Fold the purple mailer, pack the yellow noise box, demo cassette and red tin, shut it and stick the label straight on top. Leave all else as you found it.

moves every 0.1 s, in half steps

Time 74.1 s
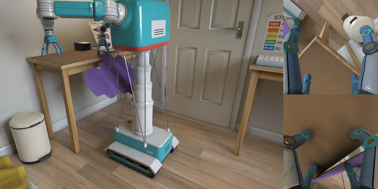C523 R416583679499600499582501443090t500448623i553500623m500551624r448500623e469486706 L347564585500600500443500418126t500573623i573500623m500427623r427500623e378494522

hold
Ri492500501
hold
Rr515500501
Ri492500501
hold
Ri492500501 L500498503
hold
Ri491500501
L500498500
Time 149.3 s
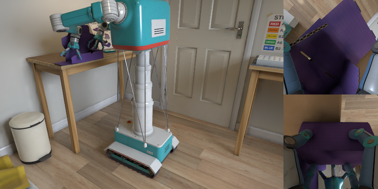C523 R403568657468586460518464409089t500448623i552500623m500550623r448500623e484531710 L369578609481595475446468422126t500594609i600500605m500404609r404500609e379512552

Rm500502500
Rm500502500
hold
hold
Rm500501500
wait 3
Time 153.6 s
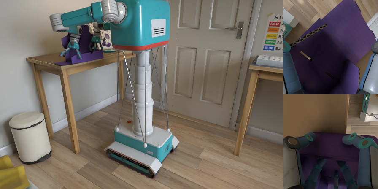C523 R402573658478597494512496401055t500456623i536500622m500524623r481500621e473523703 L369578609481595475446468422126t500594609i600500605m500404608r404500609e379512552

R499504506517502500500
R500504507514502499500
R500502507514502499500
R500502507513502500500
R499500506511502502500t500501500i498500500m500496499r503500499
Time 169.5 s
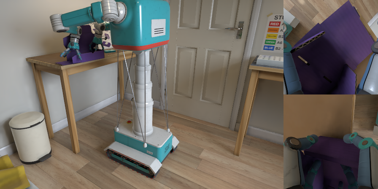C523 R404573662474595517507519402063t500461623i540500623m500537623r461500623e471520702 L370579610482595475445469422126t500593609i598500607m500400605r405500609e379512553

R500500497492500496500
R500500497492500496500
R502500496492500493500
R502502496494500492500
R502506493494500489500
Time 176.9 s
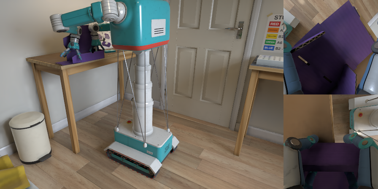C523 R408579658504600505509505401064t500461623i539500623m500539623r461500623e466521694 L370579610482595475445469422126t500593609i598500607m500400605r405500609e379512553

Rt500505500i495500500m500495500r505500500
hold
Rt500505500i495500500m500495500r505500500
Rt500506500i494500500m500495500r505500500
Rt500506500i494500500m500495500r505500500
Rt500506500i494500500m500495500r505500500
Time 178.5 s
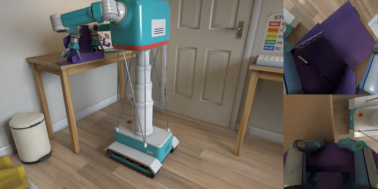C523 R408579658504600505509505401030t500474623i526500623m500517624r482500623e466521694 L370579610482595475445469422126t500593609i598500607m500400605r405500609e379512553

Rm500494500r506500500
Rm500494500r506500500
Rt500499501m500494500r506500500
Rm500494500r506500500
Rm500494499r506500499
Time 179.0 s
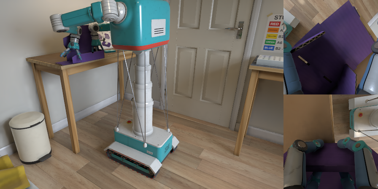C523 R408579658504600505509505401023t500473623i526500623m500509624r489500624e466521694 L370579610482595475445469422126t500593609i598500607m500400605r405500609e379512553

Rm500493499r506500499
Rr506500499
Rt500513495i484500493m500484489r516500490
Rt500527486i466500479m500468470r532500471
Rt500533478i457500466m500461454r539500455
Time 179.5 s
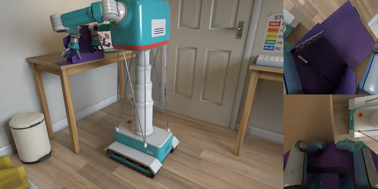C523 R408579658505600505509505401012t500480621i520500621m500505623r494500623e466521694 L369579610482595475446469422126t500593609i598500607m500400605r405500609e379512552

Rt500530478i459500464m500460449r539500451 L501510492
Rt500528479i460500465m500460450r539500452
hold
R499496498
Rm500460449
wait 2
R500496500
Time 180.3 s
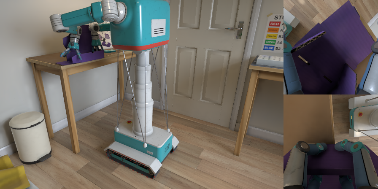C523 R408579658504600505509504400010t500481621i519500621m500505623r495500622e467521695 L370579610482595475446469422126t500593609i598500607m500400605r405500609e379512552

R500496500500500500500
R501496502t500526481i461500467m500460450r538500454
R501496502500500500500t500521487i466501476m500463460r535500464
R502496503501500502500t500518490i470501481m500466466r532500470
R502494503500500503500i470501480m500467468
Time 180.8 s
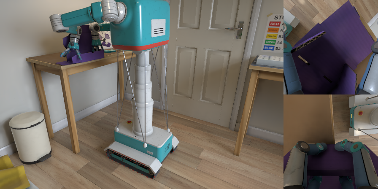C523 R408579658502600503509503400010t500481621i519500621m500505623r495500622e468522696 L370579610482595475446469422126t500593609i598500607m500400605r405500609e379512552

R504494505t500521487i466501476m500464462r535500464
R504496505500500500500t500525484i463501471m500461456r537500458
R504496505500500500500t500527481i461501466m500460450r539500452
Ri461501466
R505496506500500500500i461501466
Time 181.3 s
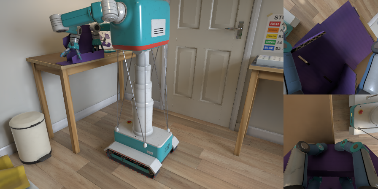C523 R409578659501600501509501400010t500482620i519500621m500505623r495500622e468522697 L370579610482595475445469422126t500593609i598500607m500400605r405500609e379512552

R505496506498500501500i461501465
R505496506
R505496506501500502500
Rt500526482i461501466m500460449
R505498506
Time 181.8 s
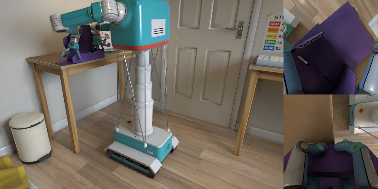C523 R409578659500600499509500400010t500482620i519500621m500505623r495500622e470522699 L370579610482595475445470422126t500593609i598500607m500400604r405500609e379512552

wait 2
Ri461501466m500459447r539500451
R502496506 L498510491
Ri461501467
Rt500525483i461501467 Lm500508507
Ri461501467
Ri461501467r539500450
Ri461501467
Ri461501467m500459446
Ri461502467
Ri461502467r539500449
Ri461502467
Rt500525484i461502467m500459445
Ri461502467
Ri461502468
Ri461502467r539500448
Ri461502467
Rt500524484i461502468m500459444
Ri461502468
Ri461502468
Ri461502468
Rt500524485i461502468r539501447
Ri461502468m501459443
Ri461502468
Ri461502466m500459441r539500452
Ri461502467
Ri461502467
Ri461502467
Ri461502467m500459440
Ri461502467
Ri461502467
Ri461502467m500459439
Ri461502467
Ri461502467
Ri461502467
Rt500523485i461502467m500459438
Ri461502467
Ri461502467
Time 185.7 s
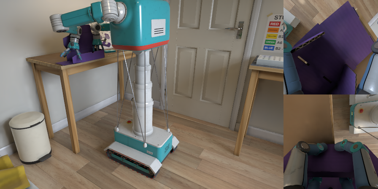C523 R409578659500600500510500400010t500482621i519500621m500505623r495500622e470522699 L370579610482595475445469422126t500593609i598500607m500400604r405500610e379512552

Rt500523486i461502467
Ri461502467m500459437
Ri461502467
Ri461502467
Ri461503467
Ri461503467m500460436
Ri461503467
Ri461503467
Ri461503467
Ri461503467m500460435
Ri461503467
Ri461503467
Ri461503467
Rt501522487i461503467m500460434
Ri461503467
Ri461503467
Ri461503467
Ri461503467
Ri461503467
Ri461503467
Rt501522487i461503467
Rt501522487i461503467
Rt501522487i461503467
Rt501522487i461503467
Rt501522487i461503467
R504498505t501522487i461503467
R504500505t501522487i461503467
R502506506t501522487i461503467
R501510504t501522487i461503467
R501514504t501522487i461503467
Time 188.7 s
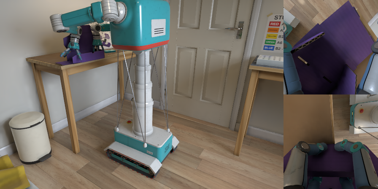C523 R409579659500600500510500400010t500482621i519500621m500505623r495500622e470523698 L370579610482595475446469422126t500593609i598500607m500400604r405500609e379513553

R501518504t501522487i461503469
R501524504t501522487i462504470
R501526504t500528478i461500465m500460450
R501528504
hold
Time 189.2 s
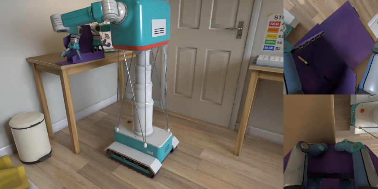C523 R408580659499600500510500400009t500483620i519500621m500505622r495500622e470523698 L370579610482595475446469422126t500593609i598500607m500400604r405500609e379513553

R502526503
Rt500527480
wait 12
Rt500523484i465500472m500462460r536500461
Rt500511495i483500491m500480487r519500487
Rt500499500i500500501m500501500r499500500
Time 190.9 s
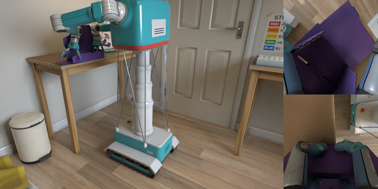C523 R408580659499600500510500400010t500482620i519500621m500505623r494500622e470523698 L370579609482595475446469422126t500593609i598500607m500400605r405500609e379513553

R504524505t500498500i502500500m500502500r498500500
Rt500497500i503500501m500503500r497500500
Rt500496500i504500500m500502499r498500499
Rt500487502i513500501m500517500r483500500
Rt500481503i518500502m500532500r469500500
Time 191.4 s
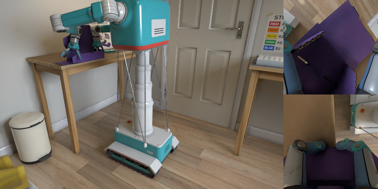C523 R408582659500600500509500400021t500476620i524500621m500510621r490500621e470524698 L370579610482595475446469422126t500593609i598500607m500400605r405500609e379513552

Rt500486502i513500501m500536499r466500499
Rt500495501i505500501m500533499r468500499
Rt500502501m500526499r476500499
R502504499i498500500m500518500
R503502500t500502500i499500500m500511501r493500500
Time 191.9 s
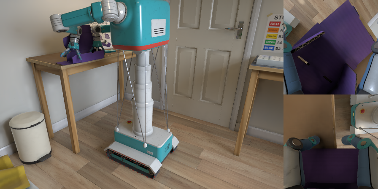C523 R409582660500600500509500400067t500465623i535500623m500545619r452500620e470524698 L370579610482595475446469422126t500593609i598500607m500400605r405500610e379512552

R504500499m500506503r501500502
Rm500501503r512500503
R502496499m500497503r515500502
R503494500m500495503r512500501
R503490500m500493502r508500500
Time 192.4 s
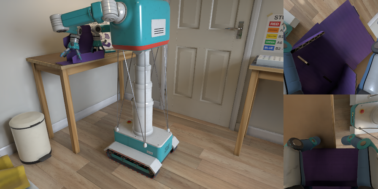C523 R409581660500600500509500400068t500465623i535500623m500547623r462500623e470524699 L370579610482595475446469422126t500593609i598500607m500400605r405500610e379512552

R502486499500500500500m500491501
R500484500m500491500r502500500
R500484500
R500484500m500496499
R500486500
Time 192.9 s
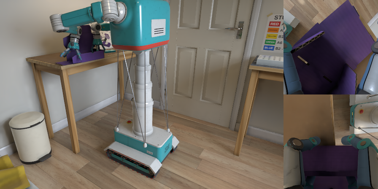C523 R409578660500600500509500400057t500465623i535500623m500536623r465500623e470522699 L370579610482595475446469422126t500593609i598500607m500400605r405500610e379512552

R500488500
R500490500m500499500
hold
hold
hold
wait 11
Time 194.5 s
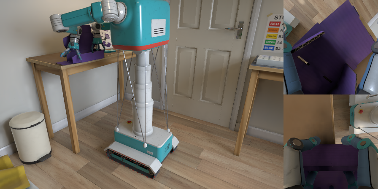C523 R409576660500600500509500400056t500465623i535500623m500535623r465500623e470521700 L370579610482595475446469422126t500593609i598500607m500400605r405500610e379512552

hold
hold
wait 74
R502480499t500493500i506500500m500506500r493500500
R500462497t500485500i514500500m500515500r485500500
R498446497t500484500i516500500m500516500r484500500
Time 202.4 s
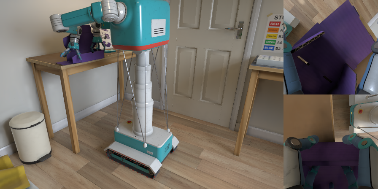C523 R409572660500600500509500400067t500459623i540500623m500540623r460500623e469519700 L370579610482595475446469422126t500593609i598500607m500400605r405500610e379512552

R494438492m500512500r488500500
R484448479
R474470469
R473494468
R478510474
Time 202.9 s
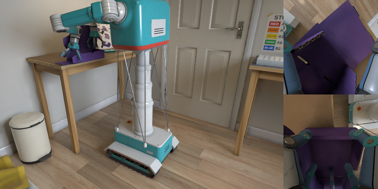C523 R405563655500600500509500400090t500448623i551500623m500551623r448500623e464514695 L370579610482595475446469422126t500593609i598500607m500400605r405500610e379512552

R486520485
R496522495
R502522499
R500522500
R500522500
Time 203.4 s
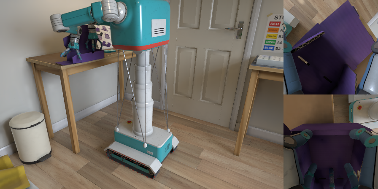C523 R403566653501600501509501400090t500448623i552500622m500551623r448500623e463515692 L370579609482595475446469422126t500593609i597500607m500400605r405500610e379512552

Ri499500502
hold
Ri499500503
R501520502
Rt500501501
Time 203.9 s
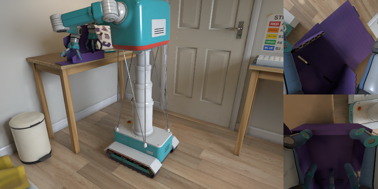C523 R403566653502600501509501400090t500448623i552500622m500551623r448500623e462514691 L370579609482595475446469422126t500593609i597500607m500400605r405500609e379513552

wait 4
Ri499500502
hold
Ri498500503
hold
hold
hold
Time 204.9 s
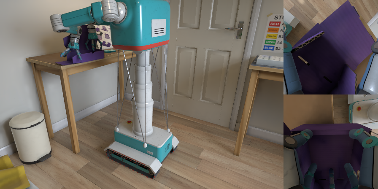C523 R403566653502600501509501400090t500448623i552500624m500551623r448500623e462514691 L370579609482595475446469422126t500593609i597500608m500400605r405500610e379513552

hold
hold
Ri498500501
hold
hold
hold
Ri498500501
hold
hold
hold
Ri498500501
hold
hold
hold
hold
Rt500501500
hold
hold
hold
hold
hold
Ri497500502
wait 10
Ri497500502
Ri497500503
Rt500502500
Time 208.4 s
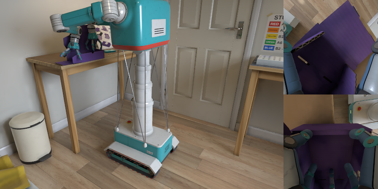C523 R403566653502600501509501400090t500448623i552500623m500551623r448500623e462514691 L370579609482595475446469422126t500593609i597500608m500400605r405500610e379513552

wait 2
Rt500502501
hold
Ri497500501
hold
R501522502496498505500
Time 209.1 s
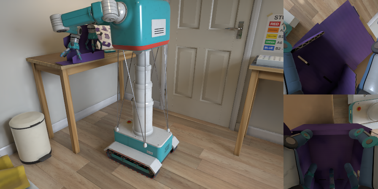C523 R403566653502600501509501400090t500448624i552500624m500551623r448500623e462514691 L370579609482595475446469422126t500593609i597500608m500400605r405500609e379513552

hold
Ri497500501
Rt500502500
hold
hold
Rt500502500
hold
hold
hold
hold
hold
hold
hold
hold
Rt500503500
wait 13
Rt500503501
hold
hold
R501522502
hold
hold
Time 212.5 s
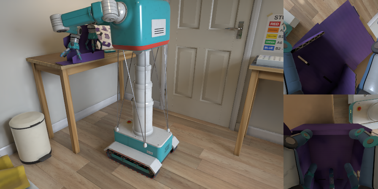C523 R403566653502600501510501400090t500448623i552500623m500551623r448500623e462514691 L370579609482595475446469422126t500593609i597500608m500400605r405500610e379513552

Rt500504500
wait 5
R501510502
R500498500
R493492490
R487494480t500498500
R487522480t500497500i501500500
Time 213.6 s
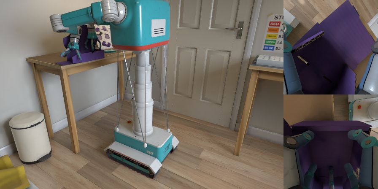C523 R402565651501600500510500400087t500451623i549500624m500551623r448500623e462514690 L370579610482595475445469422126t500593609i597500607m500400605r405500610e379513552

R492554486i502500499
R495570494
R499566498
R500552500 L498508491
R500538500 L496504491497500502500
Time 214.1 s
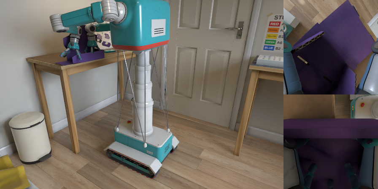C523 R401581649500600500510500400089t500449623i551500623m500551623r448500623e462521686 L370579610482595475445469422126t500593609i597500608m500400605r405500610e379512552

R500520500 L490496487505502496500
R501518502 L486490488514504492500
Rr500500501 L490490493522504489500i499500501m500505504r500500499
R503516500 L494490499526506485500t500499501i498500502m500504503r501500500
L497494500529508486500i497500503m500505504r501500501
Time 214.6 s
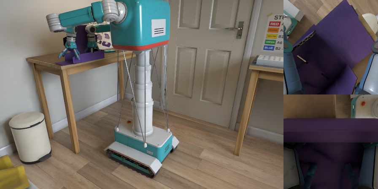C523 R400582649499600499510499401090t500449623i552500623m500552622r449500623e462522686 L368577608490599490441486420126t500593610i596500609m500408612r407500612e378512542

Rm500500501r499500501 L497494500531508484500t500503497i502500497m500495496r492500492
R503518500 L497494500529506486500r491500492
L497494500526506488500i502500497r493500493
R503520500m500500502 L497496500517504492500i501500499
R503522500r498500502 L497498500509502496500
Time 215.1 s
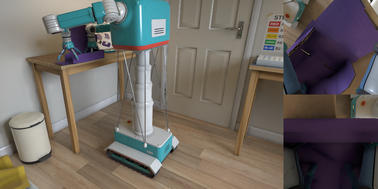C523 R400582649499600498510499401090t500449623i552500623m500552623r449500623e462522686 L368576609501599514436512424126t500596607i595500608m500404608r403500608e379513530

Ri499500501 Lr497500496
Rr498500501 Lr496500496
Rm500501501
Rr497500500
Lr499500499
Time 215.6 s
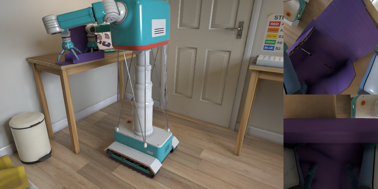C523 R400582649499600498510498401089t500449623i552500623m500552623r449500623e463522686 L368576609502599516436513424126t500596607i597500607m500404608r400500605e379514530

hold
L498502501r501500501
Ri498500501r496500501 L496502501
L496502501
hold
Lt500494505i489500508m500509507r505500504
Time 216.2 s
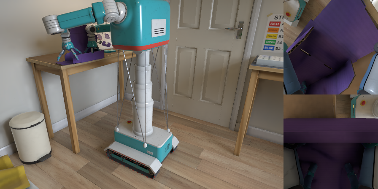C523 R400582649499600498510498401089t500449623i552500623m500552623r449500623e462522686 L367577609502599516436513424126t500596607i597500607m500404608r401500606e379514530

Lt500484511i473500516m500525515r519500514
Lt500501499i501500499m500498498r495500495
Rr495500500 Lt500501500i504500498m500496498r495500496
Lt500496504i501500500m500500501r502500500
Lt500484511i486500508m500515509r515500510
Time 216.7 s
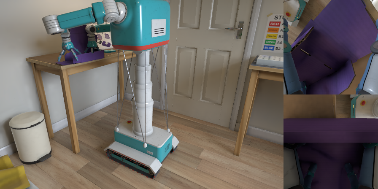C523 R400582649499600498510498401089t500449623i552500623m500552623r449500623e462522686 L367577609502599516436513424126t500590612i589500614m500409613r406500611e379514530

Lt500483510i483500509m500518510r520500512
Lt500489506i488500506r515500508
Rr494500500 Lt500494503
Lt500498501
Rm500502500 Li499500501
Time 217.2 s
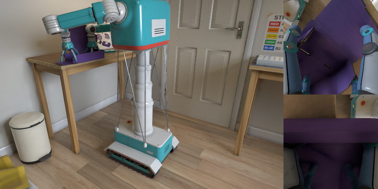C523 R400582649499600498510498401089t500449623i552500623m500552623r449500623e462522686 L367577609502599516436513424126t500573623i573500622m500427623r427500623e379514530

Li499500501
Ri497500501 Lt500493500i491500500m500508500r508500500
Rm500502501 Lt500488500i489500501m500513500r513500500
Rr493500500 Lt500488500i501500500m500512500r512500500
L498500501502500499500t500491500m500511500r511500500
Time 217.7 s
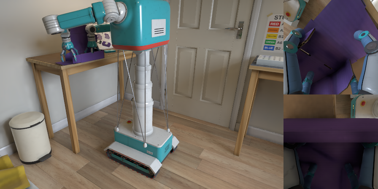C523 R400582649499600498510498401090t500449623i552500623m500552623r449500623e462522686 L367577609502599516436513424108t500560623i569500623m500440623r439500623e379514530

Lt500494500m500512500r512500500
L499500498500502497500t500495500m500512500r499500500
L499500498502502496500t500495500m500511500
L500500500503502498500t500495500m500505500r495500500
L500500500503502498500t500494500m500505500
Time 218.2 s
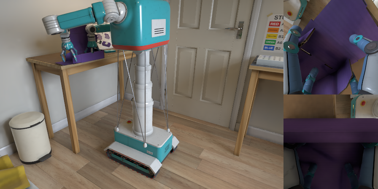C523 R400582649499600498510498401090t500449623i552500623m500552623r449500623e462522686 L367577609504598518436516425085t500552623i572500623m500453623r440500623e379514529

Rr492500501 Lt500495500m500504500
L498500501503500498500t500495500
L498502501503500498500t500496500
L498502501503500498500t500497500
L500502503503502498500t500497500
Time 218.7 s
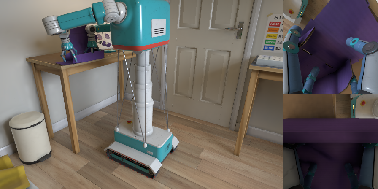C523 R400582649499600498510498401089t500449623i552500623m500552623r449500624e462522686 L367577609506598521436520426075t500545623i572500623m500457623r439500623e379515528

Rr491500500 L501502504
L502502503502502499500t500504500i499500501m500501500r501500500
Rr491500499 L504500505503502498500t500501500i484500504m500515497r516500501
L505500506t500484497i460500505m500534489r538500497
L507502510502502499500t500468490i437500495m500546475r556500485
